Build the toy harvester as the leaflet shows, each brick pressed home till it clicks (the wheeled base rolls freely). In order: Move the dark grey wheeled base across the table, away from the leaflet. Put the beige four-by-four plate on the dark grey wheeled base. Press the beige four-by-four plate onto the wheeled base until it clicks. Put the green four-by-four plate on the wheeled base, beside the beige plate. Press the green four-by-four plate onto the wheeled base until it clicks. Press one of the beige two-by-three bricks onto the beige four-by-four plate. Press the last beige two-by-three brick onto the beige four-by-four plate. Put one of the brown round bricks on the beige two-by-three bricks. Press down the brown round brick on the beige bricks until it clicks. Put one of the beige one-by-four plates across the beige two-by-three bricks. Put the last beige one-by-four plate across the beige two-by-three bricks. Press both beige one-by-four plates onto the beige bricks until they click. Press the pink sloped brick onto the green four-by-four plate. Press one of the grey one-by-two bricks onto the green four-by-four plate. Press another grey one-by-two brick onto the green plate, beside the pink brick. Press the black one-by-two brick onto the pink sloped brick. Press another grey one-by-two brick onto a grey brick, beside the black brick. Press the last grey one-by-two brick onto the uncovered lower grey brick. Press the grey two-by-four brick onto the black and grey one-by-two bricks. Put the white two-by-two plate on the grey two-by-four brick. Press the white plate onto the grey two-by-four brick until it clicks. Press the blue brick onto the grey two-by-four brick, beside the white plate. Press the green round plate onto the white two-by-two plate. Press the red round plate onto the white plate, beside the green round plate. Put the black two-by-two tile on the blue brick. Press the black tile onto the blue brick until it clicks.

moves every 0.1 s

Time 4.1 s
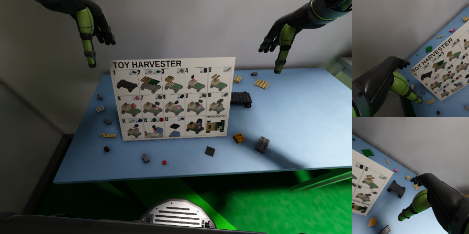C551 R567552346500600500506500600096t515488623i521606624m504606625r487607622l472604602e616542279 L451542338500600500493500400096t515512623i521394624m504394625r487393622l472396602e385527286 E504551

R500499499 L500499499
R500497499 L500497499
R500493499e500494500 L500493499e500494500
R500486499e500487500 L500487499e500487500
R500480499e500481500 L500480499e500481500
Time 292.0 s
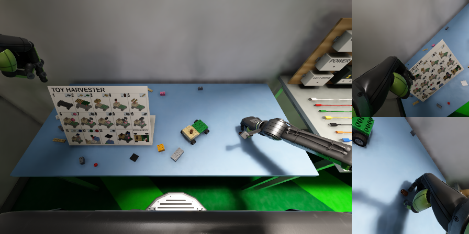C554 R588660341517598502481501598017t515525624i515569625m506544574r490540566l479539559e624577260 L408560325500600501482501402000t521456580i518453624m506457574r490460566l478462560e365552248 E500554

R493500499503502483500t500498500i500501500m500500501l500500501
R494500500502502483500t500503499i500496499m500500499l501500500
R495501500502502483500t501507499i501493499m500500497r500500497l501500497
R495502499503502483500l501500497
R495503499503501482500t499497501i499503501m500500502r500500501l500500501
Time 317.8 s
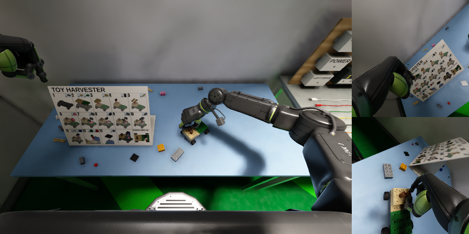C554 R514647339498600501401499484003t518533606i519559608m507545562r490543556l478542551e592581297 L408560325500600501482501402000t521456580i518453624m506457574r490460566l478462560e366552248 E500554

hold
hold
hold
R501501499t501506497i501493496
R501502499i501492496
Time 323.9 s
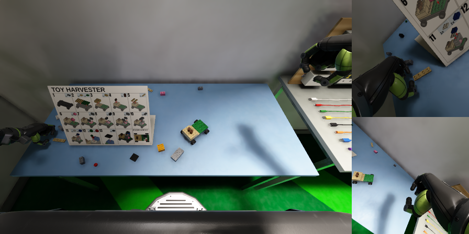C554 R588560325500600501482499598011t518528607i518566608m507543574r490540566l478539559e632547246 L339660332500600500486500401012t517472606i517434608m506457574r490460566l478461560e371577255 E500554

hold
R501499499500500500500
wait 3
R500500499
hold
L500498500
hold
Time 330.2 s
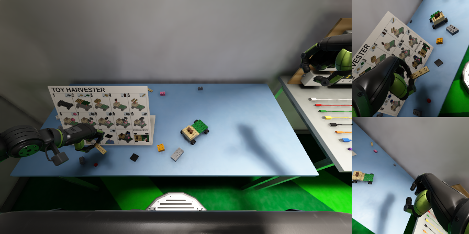C554 R588560325500600500482500598011t518528607i518566608m507543574r490540566l478539559e632547247 L418630310500600501446501416004t518467607i520441608m506455563r490457556l478458551e364546236 E500554

L553507502500507500500
L553506507500507500500
L551506511500507500500
L550507515500507500500
L550507518501507500500
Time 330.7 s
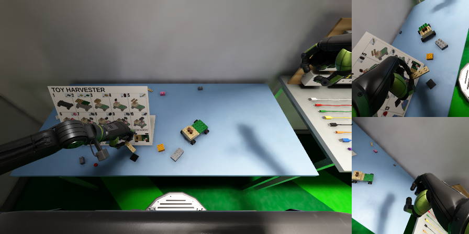C554 R588560325500600500482500598011t518528607i518566608m507543574r490540566l478539559e632547247 L449634315500600501435500424004t518467607i520441608m506455563r490457556l478458551e369572252 E500554

L550506518501506500500
L550506518500506500500e533537540
L550506518500506500500e536531540
L549506518501505500500e538527537
L548506518501505500500
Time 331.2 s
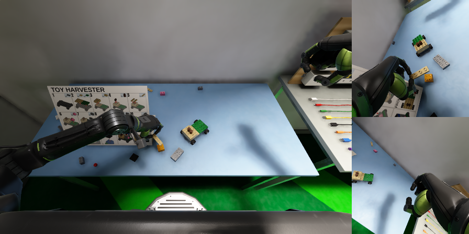C554 R588560325500600500482500598011t518528607i518566608m507543574r490540566l478539559e631547246 L475638326500600501428500431004t518467607i520441608m506455563r490457556l478458551e387592273 E500554

L548506518501505500500
L549506518501504500500
L548507518501504499500
L543508516501503499500
L536509513501502500500
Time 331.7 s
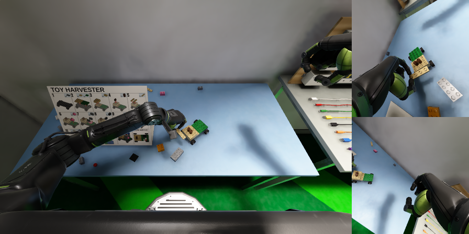C554 R587560325500600500482500598011t518528607i518566608m507543574r490540566l478539559e631547246 L501642335500600501423500437004t518467607i520441608m506455563r490457556l478458551e410600287 E500554

L525510509501502500500
L513510505
L504506501
L500502499
hold
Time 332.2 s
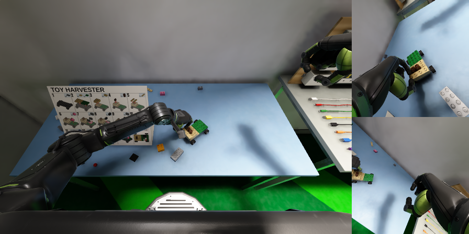C554 R587560325500600500482500598011t518528607i518566608m507543574r490540566l478539559e631547246 L506646337500600501422501438004t518467607i520441608m506455563r490457556l478458551e418602290 E500554

hold
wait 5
L498499499
hold
L498499499
Lt502490494
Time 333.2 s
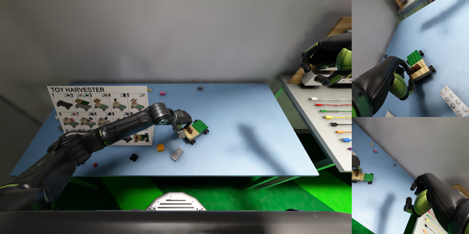C554 R587560325500600500482500598011t518528607i518566608m507543574r490540566l478539559e631547246 L506646337500600502422501438004t518467607i520441608m506455563r490457556l478458551e417602290 E500554

hold
hold
L500501502499497501500
L501504504498494502500
L501505504498495502500
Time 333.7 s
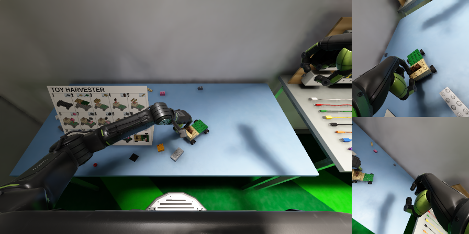C554 R587560325500600500482500598011t518528607i518566608m507543574r490540566l478539559e631547246 L506647338498600500425499434004t519467607i520441608m506455562r490457556l478458551e419602290 E500554

L500506503499497502500
L500503501
hold
hold
hold
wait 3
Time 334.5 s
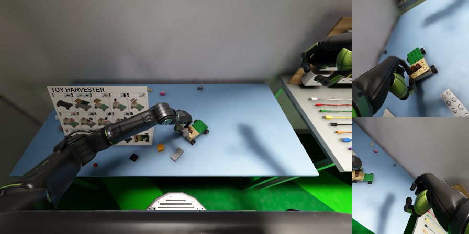C554 R587560325500600500482500598011t518528607i518566608m507543574r490540566l478539559e631547246 L506648339496600499426497432004t519467607i520441608m506455563r490457556l478458551e421603290 E500554

L499500500500502499500
L500500502499506498500
L500500502499507499500
L500500500
L501500500
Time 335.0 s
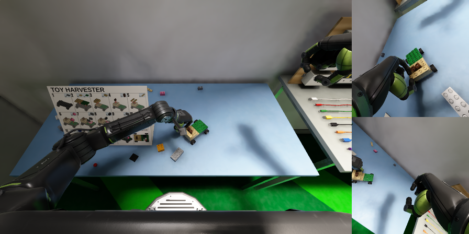C554 R587560325500600500482500598011t518528607i518566608m507543574r490540566l478539559e631547246 L507649340497600498421497438004t519467607i520441608m506455563r490457556l478458551e421602291 E500554

L501500500
L500500500
L499501499
L499501499
L499501499
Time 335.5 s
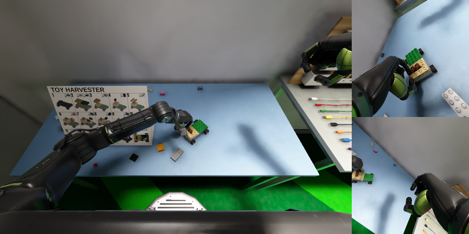C554 R587560325500600500482500598011t518528607i518566608m507543574r490540566l478539559e631547246 L507650340498600498421497438004t519467607i520441608m506455562r490457556l478458551e421602291 E500554

L499501499
hold
L499501499
hold
hold
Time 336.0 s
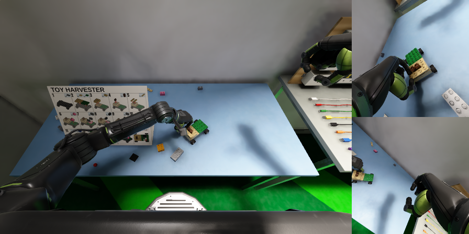C554 R587560325500600500482500598011t518528607i518566608m507543574r490540566l478539559e631547247 L507650340498600498422497438004t519467606i520441608m506455563r490457556l478458551e421602291 E500554

hold
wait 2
L499499499t500495497i500506497
Lt500500499i500501500
L499498499t500502500i500498500
Lt500505500i500495500
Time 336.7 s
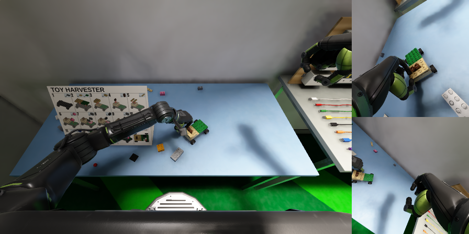C554 R587560325500600500482500598011t518528607i518566608m507543574r490540566l478539559e631547246 L507650340498600498422497438005t519467606i519441608m506455563r490457556l478458551e421602291 E500554

L499497499t499506500i499492500m500501503r500501502l500501501
L498495499t499503500i499494500m500501506r501503503l501503503
L497487499i499497500r500502506l500501504
L494478499t499499500m500500506r500501504l501502504
L483469497500498499500m500500506r500500503l501501506
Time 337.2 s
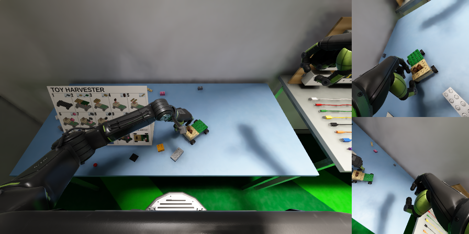C554 R587560325500600500482500598011t518528607i518566608m507543574r490540566l478539559e631547246 L506645340498600498422497438013t518472606i518434608m506456569r490460561l478460555e420600292 E500554

L472464495499496499500r500500502
L464463494499494500500i499500499r500500502
L460463493500493500500m500500501r500500502
L459465493500492500500r500500502
L458465493500492500500r500500502
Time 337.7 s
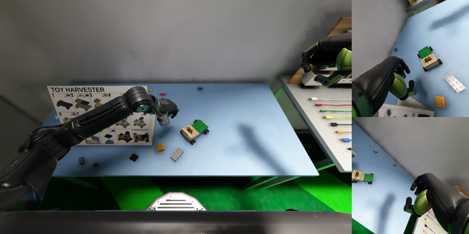C554 R587560325500600500482500598011t518528607i518566608m507543574r490540566l478539559e631547246 L488626337499600498429498429012t517472606i517434607m506456574r490460564l479461559e403593289 E500554

L458465493500491500500m500500501r500500502
L459466494500490500500
L459466494500490500500
L458466493500490501500e471475485
L458466493500490501500
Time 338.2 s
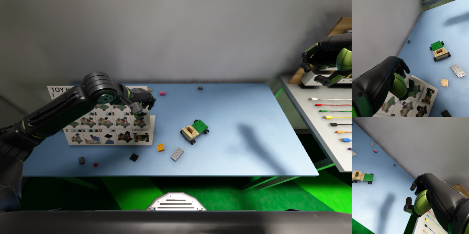C554 R588560325500600500482500598011t518528607i518566608m507543574r490540566l478539559e631547246 L466608334499600499443499418012t517472606i517434607m506456574r490460566l479461559e387583281 E500554

L458465494500489500500
L458466494499489500500
L458466493500490500500
L458466493500490500500
L458466493500490500500
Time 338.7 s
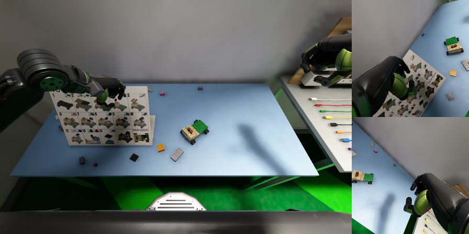C554 R588560325500600500482500598011t518528607i518566608m507543574r490540566l478539559e631547246 L443590331500600499460499408012t517472606i517434607m506456574r490460566l479461559e374569269 E500554

L459466494500490500500
L459465494500491500500
L459466494500491500500
L458466493500492500500
L460468493500493500500
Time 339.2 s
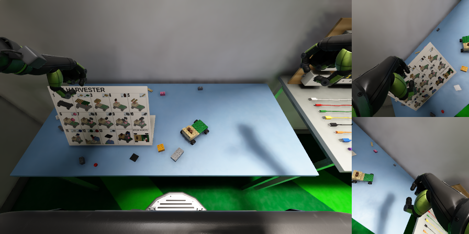C554 R588560325500600500482500598011t518528607i518566608m507543574r490540566l478539559e632547246 L421572327500600500476500403012t517472606i517434607m506456574r490460566l479461559e367558255 E500554

L464470494500494500500
L471476495500496500500
L479482496500498500500
L489490498500499500500
L497496499
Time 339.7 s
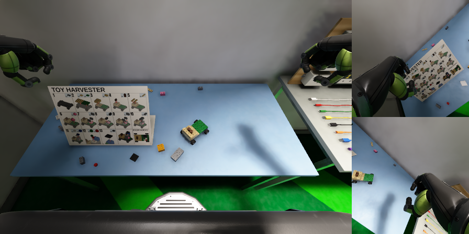C554 R588560325500600500482500598011t518528607i518566608m507543574r490540566l478539559e632547247 L408561325501600500483500402012t517472606i517434607m506456574r490460566l479461559e365553249 E500554

hold
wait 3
L501499499
hold
hold
hold
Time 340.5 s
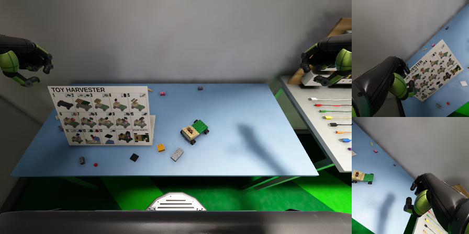C554 R588560325500600500482500598011t518528607i518566608m507543574r490540566l478539559e632547247 L408561325500600500483500402012t517472606i517434607m506456574r490460566l479461559e365553249 E500554

B503501503
B510505511
B521510522
B532515533
B541520543
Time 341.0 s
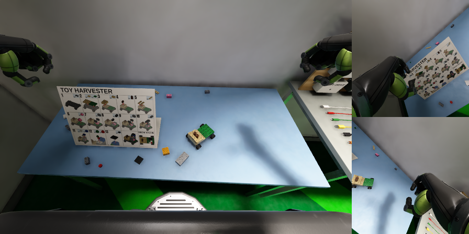C554 R587560326500600501482499598011t518528607i518566608m507543574r490540566l478539559e630547249 L408560326500600501483501402012t517472606i517434607m506456574r490460566l479461559e364553252 E500554

L497503506 B547524551
B552527556
B554528559
R499498498 B554528559
B551527556
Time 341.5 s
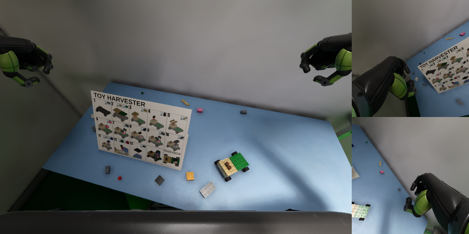C554 R588560325500600500482500598011t518528607i518566608m507543574r490540566l478539559e631547246 L408561325500600500483500402012t517472606i517434607m506456574r490460566l479461559e365553249 E500554

B547524550
B540520543
B532516535
B522511524
B511505511
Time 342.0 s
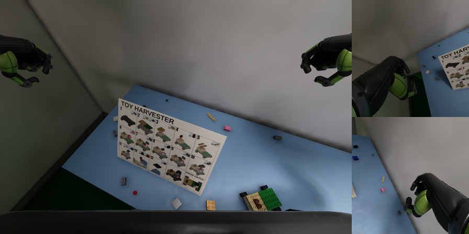C554 R588560324500600500482500598011t518528607i518566608m507543574r490540566l478539559e632547244 L408561324501600500483500402012t517472606i517434607m506456574r490460566l479461559e366552247 E500554

hold
hold
hold
hold
hold
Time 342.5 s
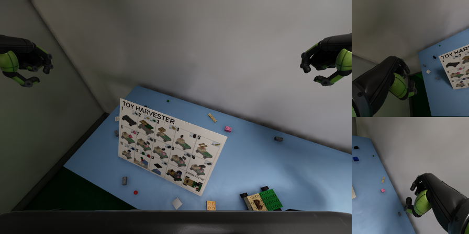C554 R588560326500600500482500598011t518528607i518566608m507543574r490540566l478539559e631547247 L408561326500600500483500402012t517472606i517434607m506456574r490460566l479461559e365553250 E500554

hold
hold
hold
R498508501500502500500
R494520506500505500500
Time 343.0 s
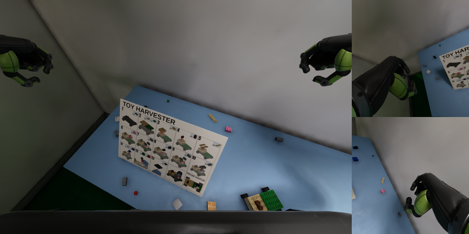C554 R587561326500600500483500599011t518528607i518566608m507543574r490540566l478539559e632547247 L408561325501600500483500402012t517472606i517434607m506456574r490460566l479461559e365553250 E500554

R488533512500508500500
R485541516500511500500
R484546517500514500500
R484547517501517500500
R484547516501519500500
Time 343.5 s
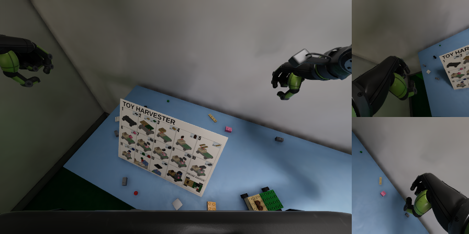C554 R580584334500600500506500600011t518528607i518566608m507543574r490540566l478539559e630550255 L408561325500600500483500402012t517472606i517434607m506456574r490460566l479461559e365553249 E500554

R484546516501520500500
R484547517501520499500e486513537
R484547517500521499500e482517539
R484546517500522500500e478522539 L500499499
R484547516501522500500e475524537
